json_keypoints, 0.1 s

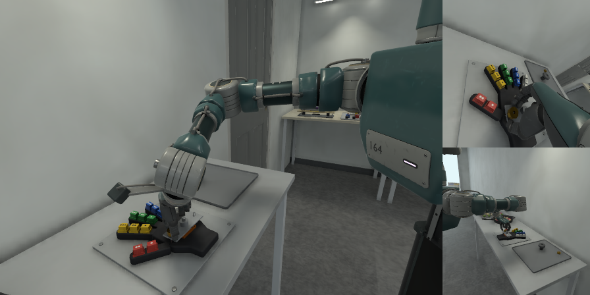R 517 -71 66, 1 -3 -100, 39 -92 4, 33, tips 15 23 124, 24 70 126, 7 71 126, -10 40 62, -21 40 58. Base. Camera 385 355 407, 2 -95 -31, -100 -1 -3
{"arm": {"points": [515.4, -66.8, 185.4, 506.7, -46.5, 64.6, 527.2, -95.0, 66.4], "thumb": [14.5, 22.7, 124.2], "index": [23.6, 70.1, 125.5], "middle": [6.5, 70.8, 125.7], "ring": [-9.8, 40.1, 62.5], "little": [-21.5, 39.6, 57.5]}, "base": [0.0, 0.0, 0.000]}

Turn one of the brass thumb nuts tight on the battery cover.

{"arm": {"points": [515.5, -66.8, 185.4, 506.7, -46.6, 64.5, 527.2, -95.1, 66.4], "thumb": [14.8, 22.7, 124.2], "index": [23.6, 70.2, 125.5], "middle": [6.5, 70.9, 125.6], "ring": [-9.9, 40.1, 64.9], "little": [-21.0, 39.0, 58.9]}, "base": [-0.1, 0.0, 0.000]}
